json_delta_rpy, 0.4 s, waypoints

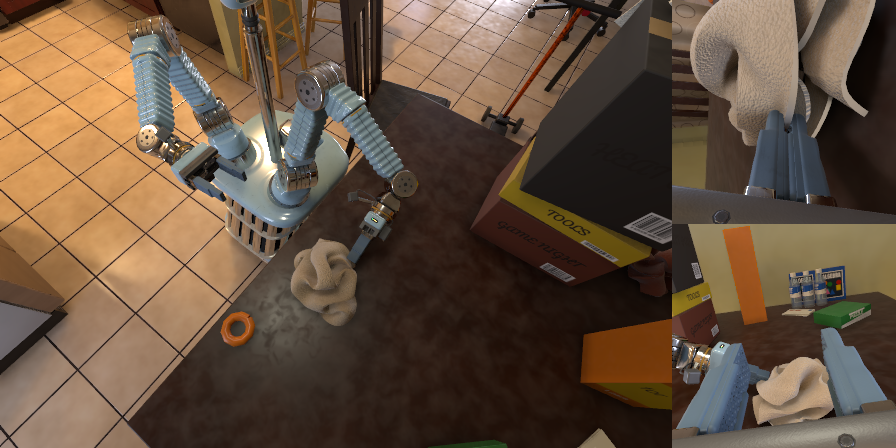R 332 269 234, -7 99 8, 100 7 3, 55. L 232 549 46, 90 3 -44, -44 -2 -90, 3. Camera 514 657 795, -39 -24 -89, -60 80 5

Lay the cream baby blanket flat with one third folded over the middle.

{"right": {"position": {"x": -0.1, "y": 0.1, "z": 0.0}}, "left": {"position": {"x": 10.1, "y": -0.3, "z": 143.4}, "rotation": {"roll": 17.7, "pitch": -4.7, "yaw": 9.7}, "grip": 0.05}}
